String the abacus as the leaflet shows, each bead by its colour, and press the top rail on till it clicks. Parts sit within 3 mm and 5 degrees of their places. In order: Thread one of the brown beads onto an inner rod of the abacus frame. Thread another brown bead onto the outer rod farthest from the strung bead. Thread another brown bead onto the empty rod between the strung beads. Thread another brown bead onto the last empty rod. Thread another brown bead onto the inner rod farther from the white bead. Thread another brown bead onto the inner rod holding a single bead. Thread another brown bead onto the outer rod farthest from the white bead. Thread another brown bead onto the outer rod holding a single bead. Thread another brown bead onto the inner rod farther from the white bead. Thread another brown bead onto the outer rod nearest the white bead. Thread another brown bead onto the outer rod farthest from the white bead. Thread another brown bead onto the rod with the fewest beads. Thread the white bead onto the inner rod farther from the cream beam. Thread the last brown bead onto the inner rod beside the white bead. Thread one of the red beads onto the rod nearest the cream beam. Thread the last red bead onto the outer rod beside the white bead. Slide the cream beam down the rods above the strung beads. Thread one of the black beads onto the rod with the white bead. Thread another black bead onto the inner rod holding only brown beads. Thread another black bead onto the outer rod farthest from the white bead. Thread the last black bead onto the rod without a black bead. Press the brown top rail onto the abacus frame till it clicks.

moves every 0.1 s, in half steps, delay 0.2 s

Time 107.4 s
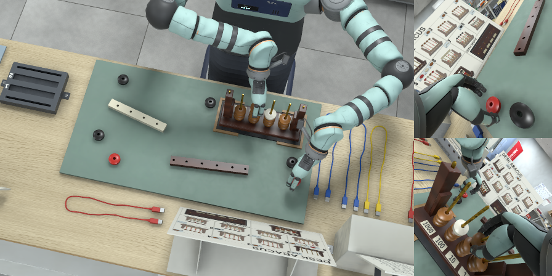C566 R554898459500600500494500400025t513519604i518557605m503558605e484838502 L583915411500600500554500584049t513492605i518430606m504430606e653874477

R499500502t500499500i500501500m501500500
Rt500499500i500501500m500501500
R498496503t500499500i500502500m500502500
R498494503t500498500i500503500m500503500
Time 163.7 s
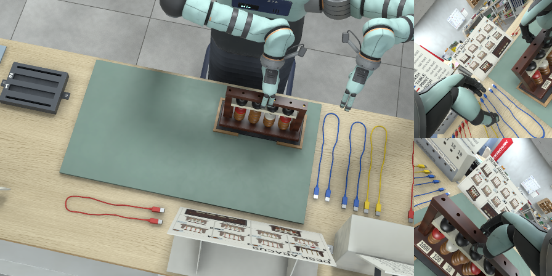C566 R560882458499600498480498402019t513524604i518555605m503556605e493830505 L613867454500600500535500594049t513491605i518430605m503430606e680851511

R497510500
R499502502
R499494502
R498490503
R498490503
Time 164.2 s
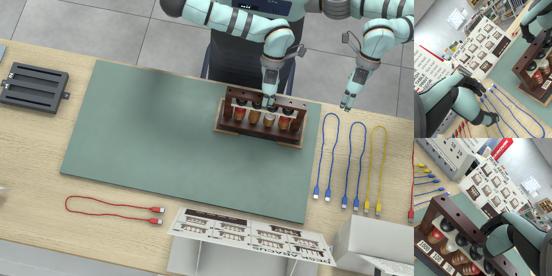C566 R559881458499600499480499402019t513524604i517555605m504555605e493830505 L613868453500600500535500594049t513491605i518430605m503430606e680851511

R498490503
hold
hold
R499492502t502525491i500485495m500491497
Rt499500500i500499500m500499500
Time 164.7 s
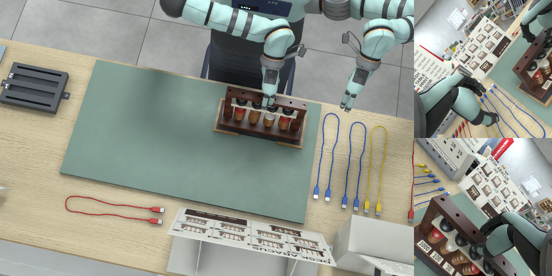C566 R559881458499600499480499402019t513523604i517555605m504555605e493829505 L613867453500600500535500594049t513491605i518430605m503430606e680851512

Rt500499500i500501500m500501500
Rt500499500i499502500m500502500
R498494503t500500499m500502499
R495490504t500499500i500502500m500503500
R487476505t500491499i500508500m500508500
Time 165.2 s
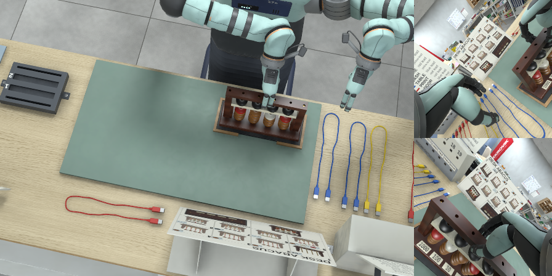C566 R560880458499600499480499402025t513520605i517557605m504558606e493829506 L613867453500600500535500594049t513491605i518430605m503430606e680851512

R471466506t500486499i500514500m500513500
R439470511t500484500i500518500m500516500
R409476514m500512500
R394476515i500506500m500506500
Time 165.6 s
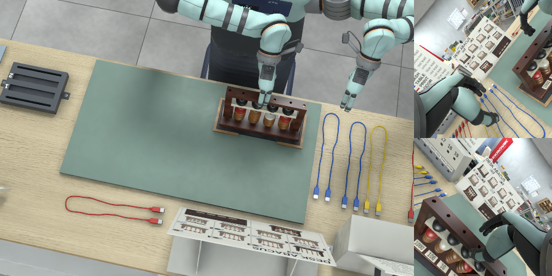C566 R555875458499600499480499402045t513511604i517568605m504568605e490827507 L613867453500600500535500594049t513491605i518430605m503430606e680851512

R392474517
R395468517
R396462515
R398460516
